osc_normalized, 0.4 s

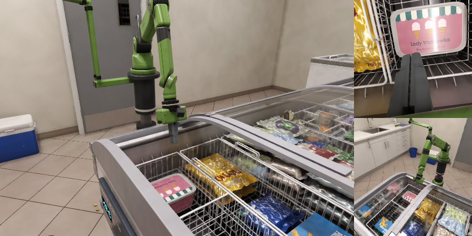R 444 -93 492, 25 -4 -97, 11 -99 7, 0. Camera 1080 -498 906, -78 51 -38, 55 84 0

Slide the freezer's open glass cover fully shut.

[-0.165, 0.278, 0.463, -0.165, -0.215, 0.199, 0.99]
